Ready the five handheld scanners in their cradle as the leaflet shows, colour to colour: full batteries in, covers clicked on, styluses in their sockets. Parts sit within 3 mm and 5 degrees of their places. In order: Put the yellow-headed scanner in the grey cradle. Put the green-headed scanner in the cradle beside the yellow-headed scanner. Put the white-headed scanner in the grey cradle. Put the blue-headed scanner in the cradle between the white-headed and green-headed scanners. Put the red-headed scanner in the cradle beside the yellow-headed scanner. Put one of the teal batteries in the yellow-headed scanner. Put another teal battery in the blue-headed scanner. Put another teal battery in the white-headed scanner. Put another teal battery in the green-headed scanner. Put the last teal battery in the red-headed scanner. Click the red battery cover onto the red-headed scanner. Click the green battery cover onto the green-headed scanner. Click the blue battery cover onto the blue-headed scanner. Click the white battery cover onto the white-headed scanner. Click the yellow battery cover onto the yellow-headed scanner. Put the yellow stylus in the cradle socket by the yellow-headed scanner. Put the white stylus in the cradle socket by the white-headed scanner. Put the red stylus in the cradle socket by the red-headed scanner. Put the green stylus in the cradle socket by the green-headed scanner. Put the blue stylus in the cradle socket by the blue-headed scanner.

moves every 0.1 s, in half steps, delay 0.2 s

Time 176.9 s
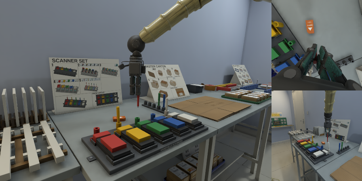C511 R500537446500600501514499599011e600412433

R443494413e439486472
R444494411e438486469
R443494413e438488466
R443494413e438490466
R443496413e438492463
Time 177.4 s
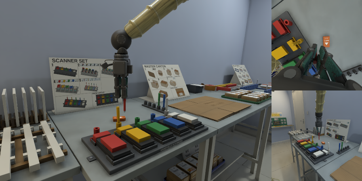C511 R483535419500600501514500599011e579406423

R443496413e437494461
R445496414e439496462
R445496419e443498463
R454504431e448502466
R470512453
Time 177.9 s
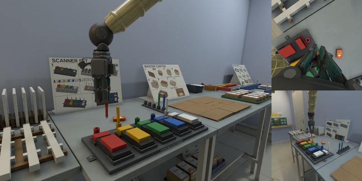C511 R467534395500600500514500599011e561404412

R485516476
R496510492
R500502497
R498500499500498500500
R498500499
